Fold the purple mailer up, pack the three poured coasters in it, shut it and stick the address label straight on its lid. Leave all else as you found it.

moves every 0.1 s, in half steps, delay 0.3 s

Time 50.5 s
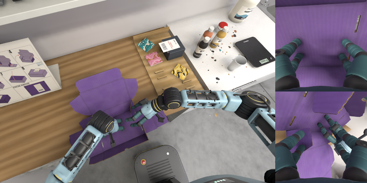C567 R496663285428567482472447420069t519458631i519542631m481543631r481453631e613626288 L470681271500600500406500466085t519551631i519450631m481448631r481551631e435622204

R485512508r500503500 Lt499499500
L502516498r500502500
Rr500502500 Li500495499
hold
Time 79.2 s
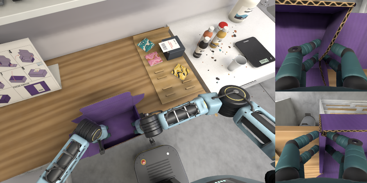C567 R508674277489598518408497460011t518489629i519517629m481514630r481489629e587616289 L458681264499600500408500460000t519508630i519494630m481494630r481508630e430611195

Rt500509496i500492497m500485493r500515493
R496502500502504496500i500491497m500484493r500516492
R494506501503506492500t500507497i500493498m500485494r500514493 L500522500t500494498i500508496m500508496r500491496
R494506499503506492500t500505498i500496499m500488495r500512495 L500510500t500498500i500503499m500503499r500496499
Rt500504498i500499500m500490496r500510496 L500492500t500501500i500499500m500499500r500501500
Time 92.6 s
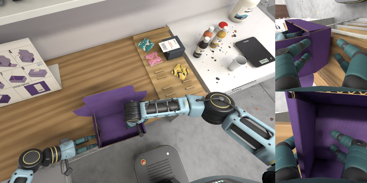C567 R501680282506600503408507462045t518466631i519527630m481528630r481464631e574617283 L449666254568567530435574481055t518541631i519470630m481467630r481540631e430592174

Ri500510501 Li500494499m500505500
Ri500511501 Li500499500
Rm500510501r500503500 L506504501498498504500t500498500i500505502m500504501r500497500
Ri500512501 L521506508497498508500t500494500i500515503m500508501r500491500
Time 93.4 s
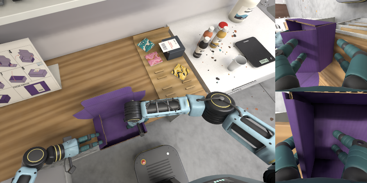C567 R502680282506600503408507461050t518466631i519532631m481532631r481465631e574617283 L452666256567568530435573480078t518540631i519445631m481458631r481539631e430592174

Ri500513501m500511501 L510516501498496549500t500509502i500499500m500491501r500515503
Ri500513501 L506518499500494550500m500488501
Rm500511501 L506518499500494550500t500499500i500503500m500498500r500503500
Rm500511501 L504518502500492548500m500502500r500499500
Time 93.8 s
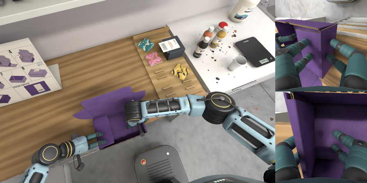C567 R502680282506600503408507461051t518466631i519533631m481533631r481466631e574617282 L457669258553580527423559476044t519528630i519468631m481473630r481521629e430591174

Ri500511501 L502518502497492547500t500495500i500501500m500505500r500495500
Rm500508501 L500518502493492545500t500496500m500505500
Ri500508501m500506501 L496518502491492541500t500495500i500500501m500505500r500495500
Ri500506501 L494516503490492537500t500495500m500505500r500496500
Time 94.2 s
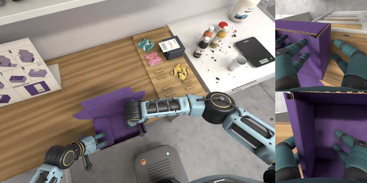C567 R501680282506600503408507461054t518466631i519536631m481536631r481466631e574617282 L457672257527592527410535473053t518534631i519465631m481464631r481534631e430591174

Ri500504501m500503501r500502500 L492512501491492529500t500495500i500501500m500500501r500495500
Rm500502501 L492508499493494523500t500495500i500501500m500499500r500495500
Ri500502500m500501500 L490506497t500496499i500508499m500508499r500492498
Ri500501500m500500501 L490502497496500504500t500497499i500510499m500510498r500493498
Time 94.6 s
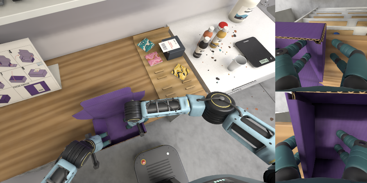C567 R501680282506600502408506461058t518466631i519540632m481539632r481466631e574617283 L457675258504597523406511467050t518529631i519463631m481469631r481529631e429594178

Ri500499500m500499500 L489500495500502496500t500495499i500512499m500513498r500492498
Rm500498500 L489498495503502492500t500496499
Ri500498500m500498500 L489498495503502492500t500495499i500509499m500511498r500494499
Ri500497500m500497500 L489498495t500495499i500510499m500512498r500494499
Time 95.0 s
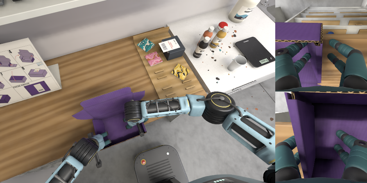C567 R501680282505600502408506461057t518466631i519539632m481539632r481466631e574617283 L455676258494598520406502465041t519523631i519466631m481470631r481522630e428596181

Rt500503500r500505499 Lt500495499i500511498m500514497r500493498
Rt500506499i500491499m500491499r500510498 L492498497498498502500t500495499i500512497m500514496r500494498
Rt500509499i500485499m500485499r500514498 L494498497i500513497m500515496r500494498
Rt500506499i500486499m500486499r500511498 L496496496496498504500t500497499i500513497m500516496
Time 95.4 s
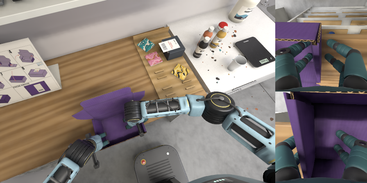C567 R501680282505600502408506461057t518466631i519539631m481539631r481466631e574617282 L454675257499598522406506466031t519518629i519471631m481474631r481515629e428595179

Ri500490500m500488500r500508499 Lt500497499i500513497m500516496r500495499
Rt500501500i500498500m500493500r500504499 L498496498498500504500t500497499i500513496m500516495r500494498
Rt500499500m500497500r500502500 Lt500497499i500513496m500516494r500492497
Ri500502500r500500501 L498498498t500496498i500513495m500516493r500490495
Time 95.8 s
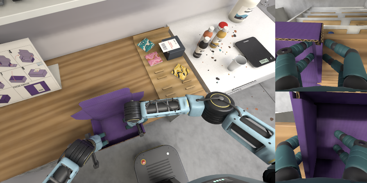C567 R501680282505600502408506461044t518472630i519533630m481535630r481471631e574617282 L454675257498598521406505466022t519513628i519476630m481478630r481510627e428595179

Rt500498501i500503501m500500501 Li500514495m500517493r500489494
Rt500493501i500505502m500502502r500492501 Lt500495498i500515495m500518493r500488494
Ri500506502r500492500 Li500516494m500519492r500486493
Rr500494500 Lt500494498i500517494m500520492r500485493
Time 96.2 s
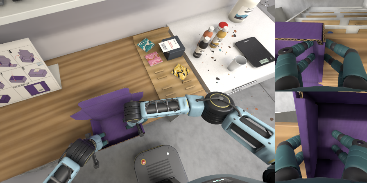C567 R501680282506600503408506461041t518473630i519530630m481533630r481472631e574617282 L454675257496598521406503466018t519512628i519478630m481480630r481511628e428595180

Ri500507501 L498496498t500493497i500518493m500521491r500484492
L498492498498498504500t500492496i500519492m500522490r500483491
Ri500507501 L498488498497498506500i500520492m500523489r500482490
Ri500508501m500501501 L500488498t500491496i500521492m500524489r500481490
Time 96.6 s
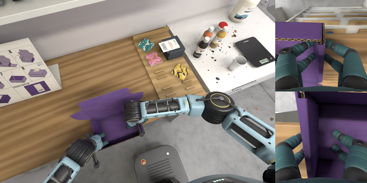C567 R501680282506600503408507461048t518466631i519531631m481534631r481466631e574617282 L454675257496598521406503466017t519512628i519479630m481481630r481511628e428595180

L500490498498500504500i500521491m500525488r500480489
Ri500508501 Lt500490495r500480488
Ri500509502 Li500516493m500521490r500480488
Lt500487495i500518492m500522490r500477487
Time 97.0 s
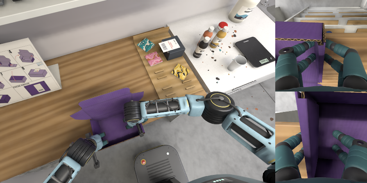C567 R501680282506600503408506461050t518466631i519532631m481534631r481466631e574617282 L454674257493598520406501465013t519511627i519482629m481483629r481510627e428595180

Ri500510501m500502502 Li500518491
hold
Ri500511501 Li500519490m500523488
Ri500511501 L502502500t500492496i500514494m500517492r500483491
Rt500499500i500512501r500499500 L504512500498504502500t500495498i500509496m500513495r500487494
R508506501t500488500i500524499m500515501r500489500 L504514500t500497499i500506498m500509497r500490496
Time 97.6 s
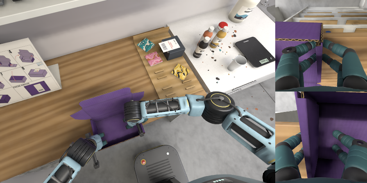C567 R501680282506600503408506461051t518466631i519533631m481534631r481466631e574617283 L453674257492598520406500465004t519508627i519488627m481488629r481507627e428595180

R514490502t500493500i500520499m500511501r500494500 L506508499498504502500t500498500i500504499m500506498r500492496
R517460504t500494500i500521498m500514500r500493500 Lt500499500i500502499m500504499r500493497
R510422503t500500499i500508499m500508500r500501500 L504504500i500501499m500503499r500494497
R500396498500500500500t500503500i500490501m500501499 Lt500499500m500502500r500495498
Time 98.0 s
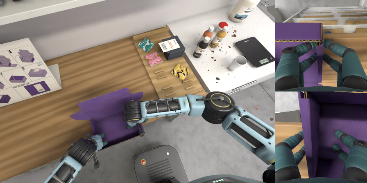C567 R501680282506600503408507461065t518461631i519542632m481536632r481462631e574617283 L453675257492598519406499466005t519509628i519487628m481488629r481508628e428596181

R487390495499500506500t500504500i500486501m500496499r500503500 Li500501500m500502500
R474404501498502516500t500505500m500491499r500504500 L513502505t500500501m500501500
R461426509497502527500t500505500i500489500m500490500r500504500 L528502513i500501500
R454456518496500535500t500505500i500489500m500490500r500505500 L543502525500498500500r500496498
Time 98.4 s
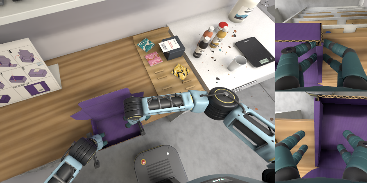C567 R502667283507600503408507461075t518459631i519550631m481546632r481460631e575613285 L453675257492598519406498467007t519509628i519486628m481487630r481508628e428596181

R450484524495500539500t500505500i500494500m500495500r500505500 L556502534500496500500t500500499
R453502528495500541500t500505500i500495500m500495500r500505500 L567502538i500501500
R455510529493500541500t500504500i500495500m500495500r500505500 L573502542500496500500r500497499
R457514529495498541500t500503500i500495500 L575502541500496500500e510540581
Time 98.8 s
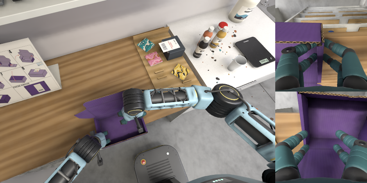C567 R495656284492600501408493462055t518465631i519536631m481536632r481464631e576609286 L458675260491598519406498466008t518510629i519486628m481486630r481508628e428598184

R457518527495498541500t500503499i500496499m500496499r500504499 L573502542500496500500e514538581
R460526519496498533500t500507499i500491498m500491498r500510498 L567502536m500501499
R465538512t501500500i500499500m500499500r500501500 L558502531500498500500
R476536505t500498500 L541500523500498500500
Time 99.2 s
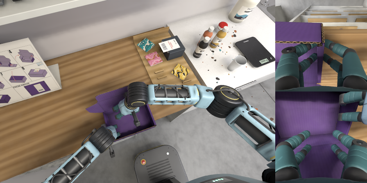C567 R486657289470595496412470462046t518470631i519532631m481531632r481469632e579613287 L469675267491598519407498464008t519510628i519486628m481486630r481508628e428606196

R488524499500500504500t500497501 L524500513t500498500i500502499m500504500r500495499
Rm500502500
R502502498r500499500 L506500499r500496499
hold
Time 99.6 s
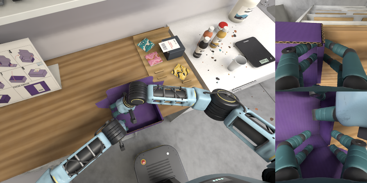C567 R480663291460591494416460462042t519471631i519529631m481528631r481472631e579617285 L477676273491598519407498463008t519510628i519486628m481485630r481508628e431611207

hold
hold
hold
R504498498
hold
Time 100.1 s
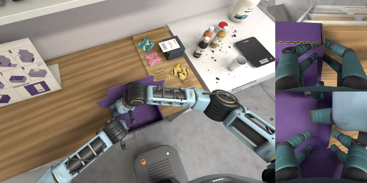C567 R480664291459591494417460462043t519471631i519530631m481530631r481471631e578618285 L478675273491598519407498463007t518509629i519486628m481486631r481508628e431611208

R504498498 Li500502499
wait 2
R504502498
R510500501t500498500i500502500m500502500r500498500e507496505
R550476512e545492523
R596448527e589490538
R634444545e624492542
R652456559e633494533 L500500502
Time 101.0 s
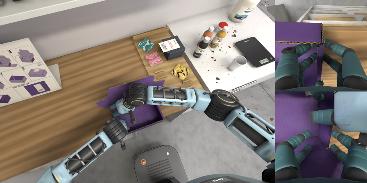C567 R480664291459591494416460462044t519470631i519530631m481530631r481470631e579618285 L478675273491598519407499463007t518509629i519486628m481486631r481508628e431611208

R648476579493498495500e615492521 L491500513
R634496595487498489500e588488510 L479500527
R607530606484500488500 L465502542t500498499
R579554605484500488500 L454502554
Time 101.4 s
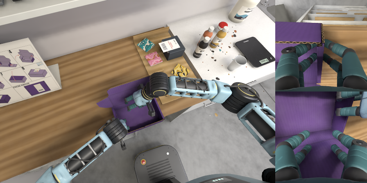C567 R501656299458591495417459462046t519469631i519531631m481531631r481469631e597617292 L478675273491598519407498463007t519509629i519486628m481485631r481508628e431611208

R549552575 L449502560
L449500562
L454500556
L461500545
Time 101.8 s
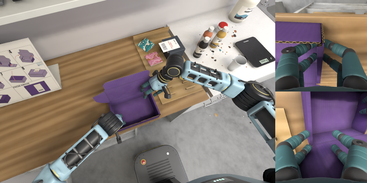C567 R518661317464592487414462465046t519469631i519531631m481531631r481469631e608616293 L472676280491598518407498463007t519509629i519486628m481485631r481507628e431611210

L475500527
L488500514
hold
hold
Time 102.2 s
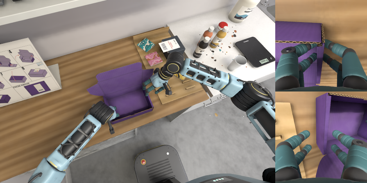C567 R520663320465593486414462465046t519469631i519531631m481531631r481469631e608616293 L464676290491598518407499463007t519509628i519486628m481485631r481507628e432611213

Lm500505498
hold
R505504493500502500500 Lt500499500i500501500m500502499r500498500
R510512483500506500500 Lt500499500i500499500m500500501r500499500
R514520478500508500500 L504492498500502500500t500502500i500498500m500498500r500502500
R512524484 L505480493502506498500t500505500i500496500m500496500r500505500
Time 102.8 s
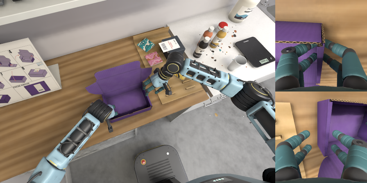C567 R520663320465593486414463465046t519469631i519531631m481531631r481469631e608616293 L463676291491598519407498463007t519509628i519486628m481485631r481507628e433611214

R511524493 L505458491503508494500t500513501i500488501m500490499r500514501
R508522497 L501434492505508487500t500513502i500488502r500516502
R508522499 L494432497502506480500t500514502i500486502m500490500r500516502
R508526499i500499500m500499500 L485450506496504470500t500511501m500491500r500513501
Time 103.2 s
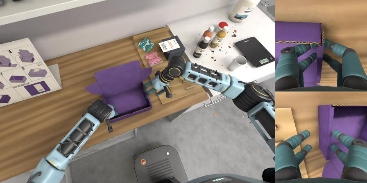C567 R521666317465593487413463468046t519469631i519531631m481531631r481469631e611618292 L463675291491598519407499464010t519511629i519484628m481483631r481509629e432611213

R508528501i500497500 L478472515492504463500t500508501i500495502r500509501
R508528501i500495500m500496501 L476484521491504459500i500498501m500496500
R506528501i500493500m500493501 L475488523491504459500
Ri500491501m500491501 L475490523489502459500t500501500
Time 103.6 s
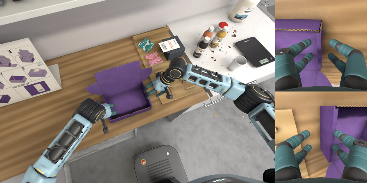C567 R522668317463592488413461469050t519469631i519535631m481535631r481469631e612619291 L463665290502598520406509467040t519526631i519471630m481473631r481526631e430607209

R502510498i500489501m500489501 L474500517492502467500
R492474497i500492500m500491500 L475518507495502478500
R491448493t500487500i500512500m500512500r500487500 L479528494
R495448491t500475500i500527500m500527500r500475500 L489530489
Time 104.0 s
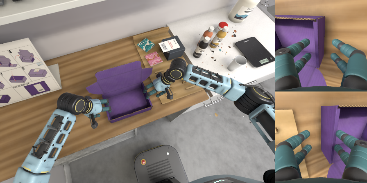C567 R523670317463592487413461469051t519469631i519536631m481536631r481469631e612620291 L459662293526595515410530468046t518531631i519468631m481469631r481531631e430607210

R499460494t500470500i500533500m500534500r500469500 L493526491
R502470498m500525499 L498524496
R502474502t500489499r500487499 L496522498
R502474500 L496520498
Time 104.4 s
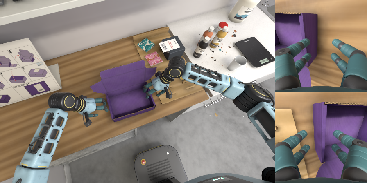C567 R521665317465593488413463469064t519458632i519538632m481538632r481460632e611618292 L455666294536593513413538469046t518531631i519469631m481469631r481531631e431609210

R504476498 L498518496
R505478495502500496500 L500514496
R505484493503500492500 L500508496
R505488493505500489500
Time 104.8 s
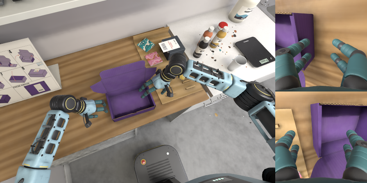C567 R521660317465593487413463469109t519437631i519562632m481562632r481438631e611617293 L454670293536593513413538468046t518531631i519469631m481469631r481531631e431610210

R507492491505500487500 L504488500
R507494491504500485500 L510462501
R507494491504500485500 L516438498e494478501
R507494491504500485500 L517424488e491472493
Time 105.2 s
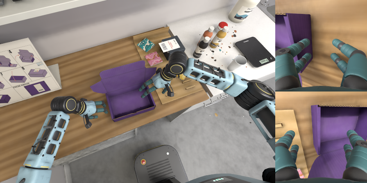C567 R522658317468594489411466468110t519437631i519563632m481563631r481437631e610615293 L453672293535593513413538469046t518531631i519469631m481469631r481531631e431610210

R507494491504500485500 L514434482
R507494489506500485500 L508458485
R507494489506500485500
R507494491504500485500
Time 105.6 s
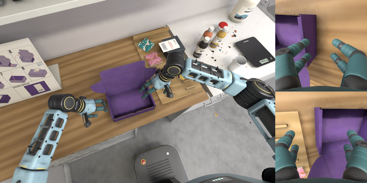C567 R523657315476597491409475468110t519437631i519563632m481563631r481437631e608613294 L455664293535593513413537469046t518531631i519469631m481469631r481531631e430607209

R507494493504500485500
R507494491504500485500
R507494491505500487500
R507494489505500487500
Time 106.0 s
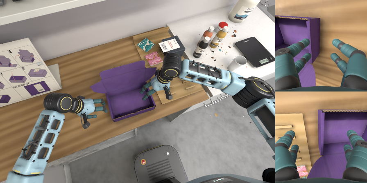C567 R524656314485599495407484467110t519437631i519563632m481563631r481437631e605611294 L456659291535593513413537468046t518531631i519469631m481469631r481531631e430606208

R507494491504500485500
R507494491506498485500
R507494493505500487500
hold
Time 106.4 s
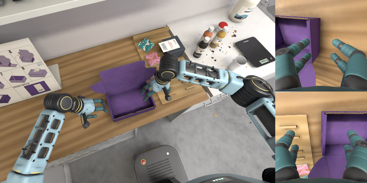C567 R525655313492600497406492467110t519437631i519563632m481563631r481437631e603609295 L456659291535593513413538468046t518531631i519469631m481469631r481531631e430606208

hold
hold
hold
hold
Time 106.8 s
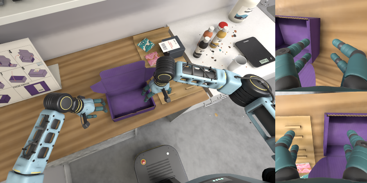C567 R526654312500600500406500466110t519437631i519563632m481563631r481437631e600608295 L456659291535593513413538468046t518531631i519469631m481469631r481531631e430606208

L502498498
hold
hold
L504496498
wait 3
B501500501
B505504510
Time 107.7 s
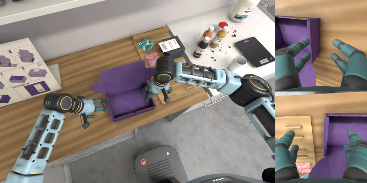C567 R526654312500600500406500466110t519437631i519563632m481563631r481437631e600608295 L456659291535593513413538468046t518531631i519469631m481469631r481531631e430605208

B512510524
B517513532
B514511527
B507506513
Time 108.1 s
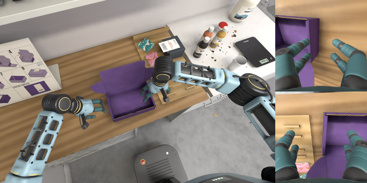C567 R523654312500600500407500464110t519437631i519563632m481563631r481437631e598608296 L454658290535593514413537467046t518531631i519469631m481469631r481531631e429605207

hold
L517490492
hold
hold
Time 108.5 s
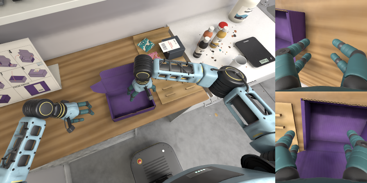C567 R508655314501600500409501459110t519437631i519563632m481563631r481437631e585608302 L440660287535592515416538461046t518531631i519469631m481469631r481531631e422605201

hold
hold
hold
hold
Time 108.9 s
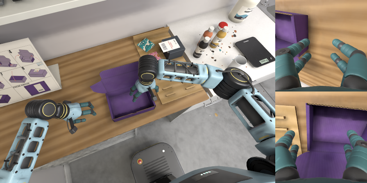C567 R510654313500600500409500459110t519437631i519563632m481563631r481437631e586608302 L442659287534593516416537462046t518531631i519469631m481469631r481531631e423605201

hold
hold
hold
R547502521500496500500
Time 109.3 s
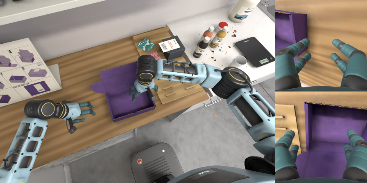C567 R510654313500600500409500459110t519437631i519563632m481563631r481437631e586608302 L442659287534593516416538462046t518531631i519469631m481469631r481531631e422605201

R595504541500492500500
R634506559500488500500
R644508563500486500500
R644508563500486500500
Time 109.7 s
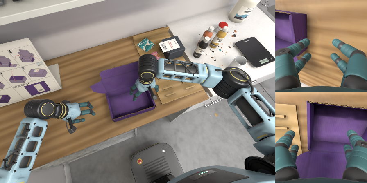C567 R513655315500600500409500458110t519437631i519563632m481563631r481437631e587608303 L441659287534593516416538462046t518531631i519469631m481469631r481531631e422606201

R640508564500486500500
R633508571500482498500
R626506582500478498500e573482483
R614504597500468498500
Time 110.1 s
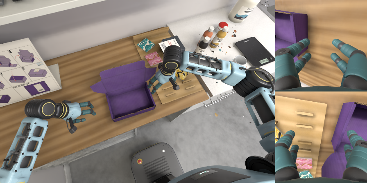C567 R536656326499600500413500451110t519437631i519563632m481563631r481437631e607608303 L442659287534593516416538462046t518531631i519469631m481469631r481531631e422605201

R606500610500460498500
R598500617500454498500
R590500614502456500500
R562498579502468500500
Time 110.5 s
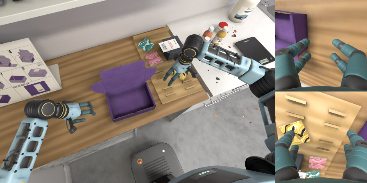C567 R557657342500600500421499438110t519437631i519563632m481563631r481437631e621606300 L442659287534593516416538462046t518531631i519469631m481469631r481531631e422606201

R533498540
R511498511
hold
hold
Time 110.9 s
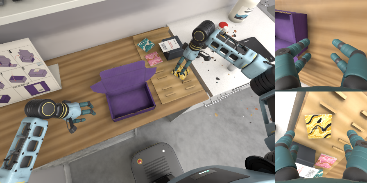C567 R570657359499600499437498422110t519437631i519563631m481563631r481437631e620604301 L442659287534593516416537461046t518531631i519469631m481469631r481531631e422606201

hold
hold
hold
R498498498
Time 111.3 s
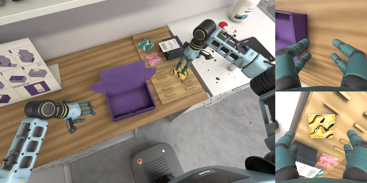C567 R570657360500600500438500421110t519437631i519563631m481563631r481437631e620604301 L442659287534593516416538462046t518531631i519469631m481469631r481531631e422606201

hold
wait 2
R502500498
hold
hold
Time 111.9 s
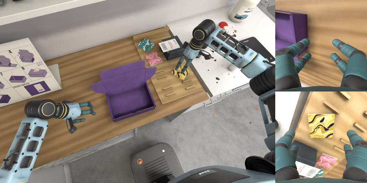C567 R570657360500600500438500421110t519437631i519563631m481563631r481437631e620604301 L442659287534593516416537461046t518531631i519469631m481469631r481531631e422606201

R504528500493500505500
R504556502485500510500
R504578504479500513500
R504582504479500513500
R504574500487500510500
R502562496
